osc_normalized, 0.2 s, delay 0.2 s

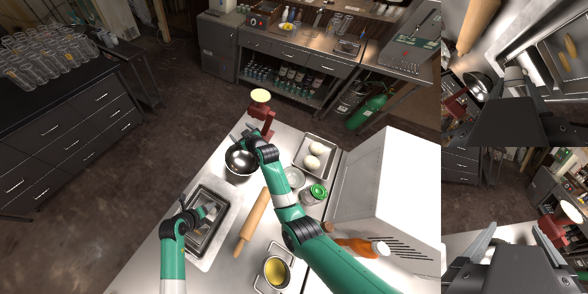R 613 -304 252, 84 -14 -53, 6 -94 34, 80. L 399 -44 108, 20 -50 -84, 2 86 -51, 43. Base. Camera 261 -31 820, 47 -23 -85, -45 -89 0

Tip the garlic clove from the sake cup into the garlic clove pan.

[0.000, 0.000, 0.000, 0.000, 0.000, 0.000, -1.00, 0.014, -0.005, -0.028, -0.128, 0.122, 0.211, 0.10, 0.000, 0.000, 0.000]
